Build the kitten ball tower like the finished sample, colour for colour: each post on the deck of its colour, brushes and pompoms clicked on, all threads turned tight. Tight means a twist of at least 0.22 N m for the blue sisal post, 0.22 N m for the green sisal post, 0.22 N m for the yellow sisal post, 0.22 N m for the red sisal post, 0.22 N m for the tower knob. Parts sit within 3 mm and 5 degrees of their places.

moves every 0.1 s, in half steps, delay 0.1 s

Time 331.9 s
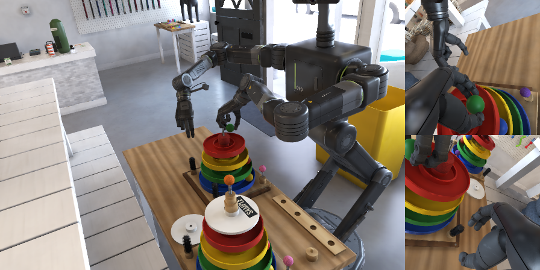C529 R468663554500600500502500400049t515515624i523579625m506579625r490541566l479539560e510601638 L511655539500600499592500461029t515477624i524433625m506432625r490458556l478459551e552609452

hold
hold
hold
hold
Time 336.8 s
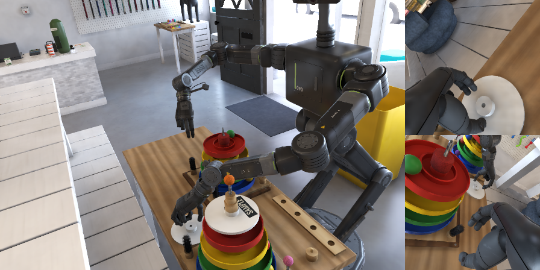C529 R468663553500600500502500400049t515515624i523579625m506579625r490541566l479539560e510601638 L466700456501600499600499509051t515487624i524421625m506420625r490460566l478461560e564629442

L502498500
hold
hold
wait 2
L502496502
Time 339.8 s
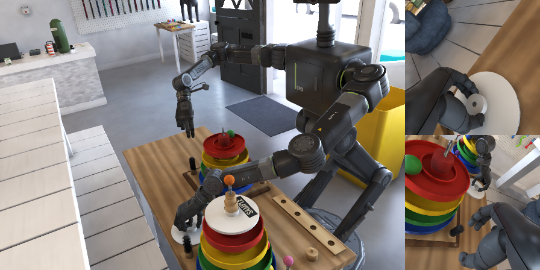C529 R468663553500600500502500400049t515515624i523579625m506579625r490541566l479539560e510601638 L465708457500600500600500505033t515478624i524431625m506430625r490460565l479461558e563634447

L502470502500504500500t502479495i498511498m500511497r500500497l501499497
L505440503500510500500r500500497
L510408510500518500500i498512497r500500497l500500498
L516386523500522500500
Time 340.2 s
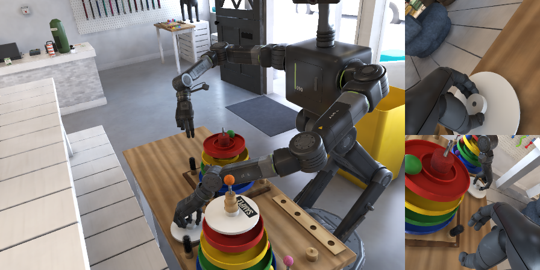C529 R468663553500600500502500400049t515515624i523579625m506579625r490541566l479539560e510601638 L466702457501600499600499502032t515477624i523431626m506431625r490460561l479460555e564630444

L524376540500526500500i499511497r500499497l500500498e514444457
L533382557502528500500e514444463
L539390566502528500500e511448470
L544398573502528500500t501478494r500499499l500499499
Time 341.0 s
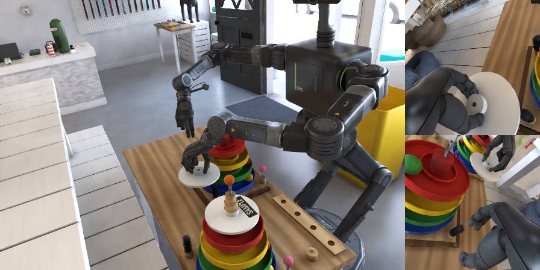C529 R468663553500600500502500400049t515515624i523579625m506579625r490541566l479539560e510601638 L479657482499600499593500463031t515478624i524432625m506431625r490458557l478459551e568609431

L551412588502528500500e487458508
L553416590502528500500e484454513
L554416594500528500500
L554424596500528498500
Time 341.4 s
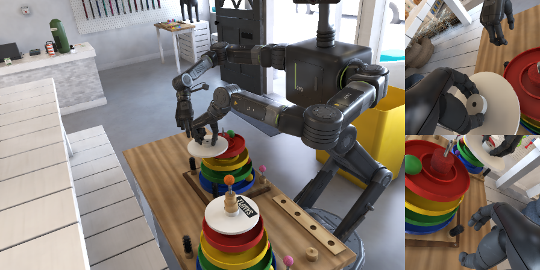C529 R468663553500600500502500400049t515515624i523579625m506579625r490541566l479539560e510601638 L490639501500600500584500445031t515478624i524431625m506431625r490458556l478458551e565600433

L557434599500528498500
L556466594502528500500
L547518579502528500500
L534552553502524500500
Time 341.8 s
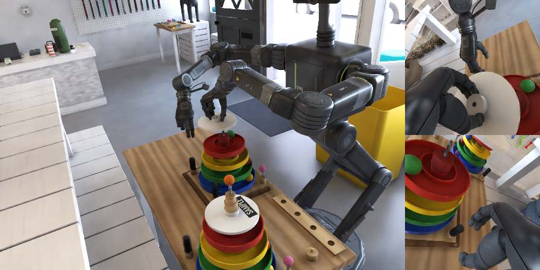C529 R468663554500600500502500400049t515515624i523579625m506579625r490541566l479539560e510601638 L500630520500600499572500430031t515478624i524431625m506431625r490458556l478458551e559598440

L517554525500516500500
L507536505500508500500e498516502
hold
hold
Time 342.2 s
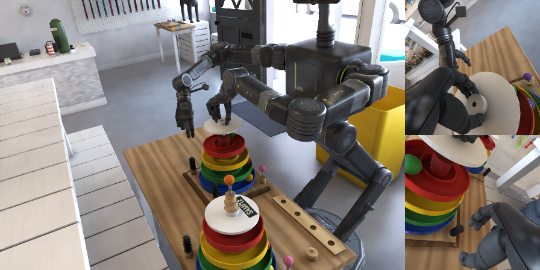C529 R468663553500600500502500400049t515515624i523579625m506579625r490541566l479539560e510601638 L503640526500600499564499423031t515478624i524431625m506431625r490458556l478458551e559602441

L502496500
hold
hold
hold
L504498497
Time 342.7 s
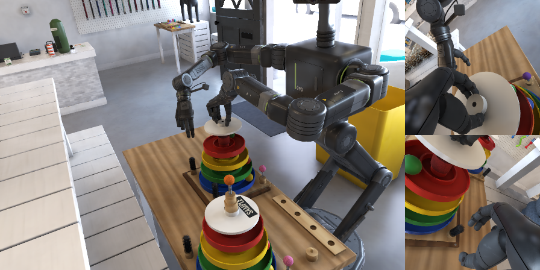C529 R468663554500600500502500400049t515515624i523579625m506579625r490541566l479539560e510601638 L503640526500600499564499423031t515478624i524431625m506431625r490458556l478458551e559602441

hold
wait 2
L502500500
L500500500
L500504500
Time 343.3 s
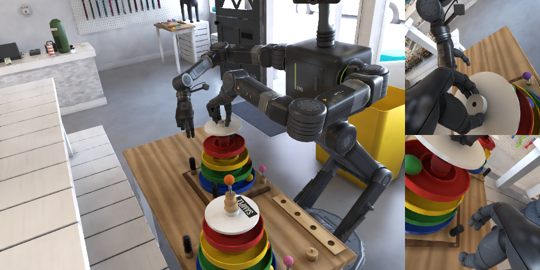C529 R468663553500600500502500400049t515515624i523579625m506579625r490541566l479539560e510601638 L503640526500600499564499423031t515478624i524431625m506431625r490458556l478458551e559602441

L500506500
L502510500
L502510500
L504510499
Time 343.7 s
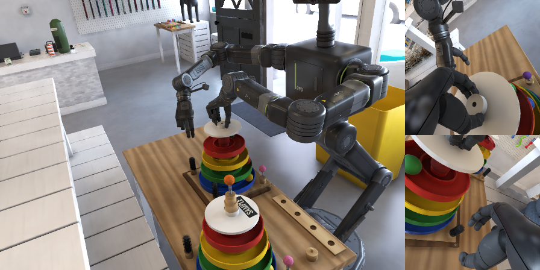C529 R468663554500600500502500400049t515515624i523579625m506579625r490541566l479539560e510601638 L503642526500600499564499423031t515478624i524431625m506431625r490458556l478458551e558604441

L504508499
L504508499
L502510500
L502510500
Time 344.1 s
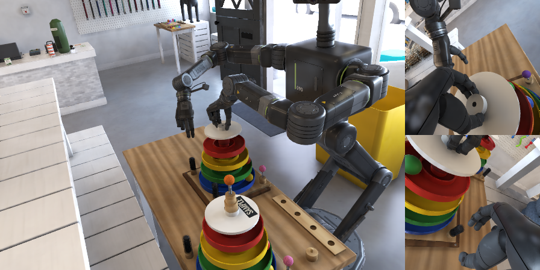C529 R468663553500600500502500400049t515515624i523579625m506579625r490541566l479539560e510601638 L503645526500600499564499423031t515478624i524431625m506431625r490458556l478458551e559605441

L502510498
L504508497
L504508499
L504510499
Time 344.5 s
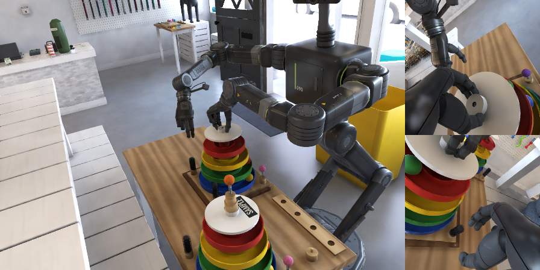C529 R468663554500600500502500400049t515515624i523579625m506579625r490541566l479539560e510601638 L503647526500600499564499423031t515478624i524431625m506431625r490458556l478458551e559606441

L502510500
L502510500
L502510500
L504510499
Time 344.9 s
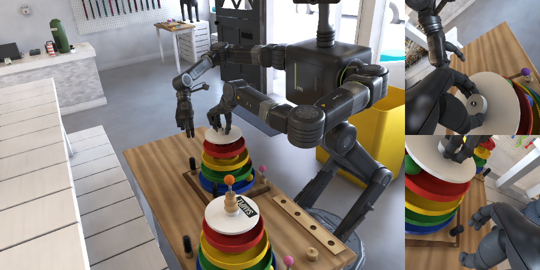C529 R468663554500600500502500400049t515515624i523579625m506579625r490541566l479539560e510601638 L503650526500600499564499423031t515478624i524431625m506431625r490458556l478458551e559608441

Lt503478494m499510496r500499500
hold
hold
L502500498t502488498i499506499m500506499
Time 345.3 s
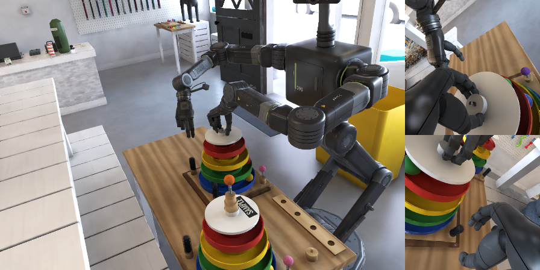C529 R468663554500600500502500400049t515515624i523579625m506579625r490541566l479539560e510601638 L503650526500600500564500423032t516478624i524431626m506431625r490457556l478458551e559608441

L502498498t500499500i500501500m501500500
Lt500501500i500499500m500499500
Lt499501500i500498500m500498500
Lt500501500i500498500m500498500
L504494499500498500500t500502500i500497500m500497500
L504482499t500506500i500492500m500493500r500501502l500501501
L505462495500496502500t500504500r500502506l501502505
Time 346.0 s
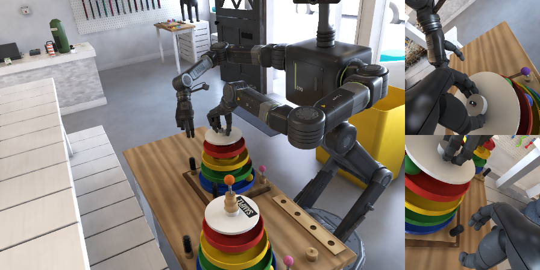C529 R468663553500600500502500400049t515515624i523579625m506579625r490541566l479539560e510601638 L503650526500600499565499424039t515481625i524428626m506427625r490457556l478458551e559608441

L514438479500490500500i500496500r500501504l500501504
L528426454500482500500r500503504l501502504e528454462
L544458421500478500500r500502503l501501504e554474437
L558504396500476500500r500501503l501500504e581500418
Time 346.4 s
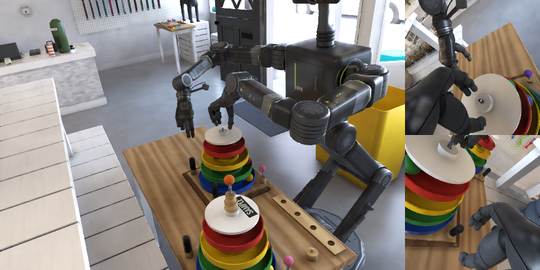C529 R468663554500600500502500400049t515515624i523579625m506579625r490541566l479539560e510601638 L506638520500600499571500429048t515485625i524422626m506422625r490460562l479461556e565601433

L566540382500474500500e598522415
L566550384500472500500t500499500r500500502e610526421
L565558389500472498500r500500502l500500501e614526432
L563560391500474498500r500499501
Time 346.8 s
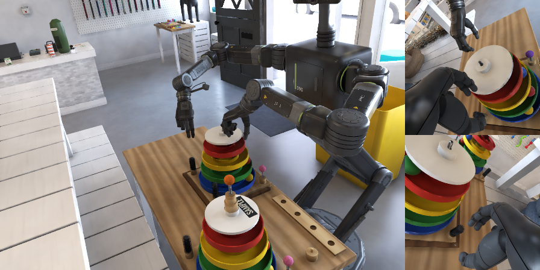C529 R468663553500600500503500400049t515515624i523579625m506579625r490541566l479539560e510601638 L519646496500600500583500444048t515485625i524422626m506422625r490461565l479461559e587606417

L561562391500474500500r500499501
L561562391500474500500
L563564391500472500500
L563566391500472498500
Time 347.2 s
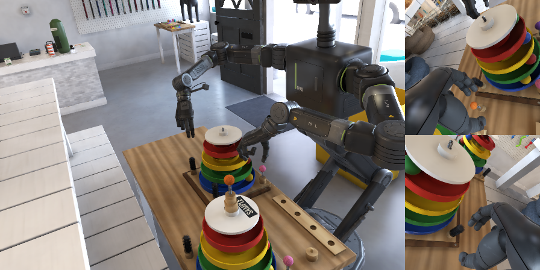C529 R468663553500600500502500400049t515515624i523579625m506579625r490541566l479539560e510601638 L531659474500600500592500461047t515484625i524422626m506422625r490460566l479461560e613610409

L561566391500474498500
L559566392500474500500
L560568394498474500500
L560568394498472500500
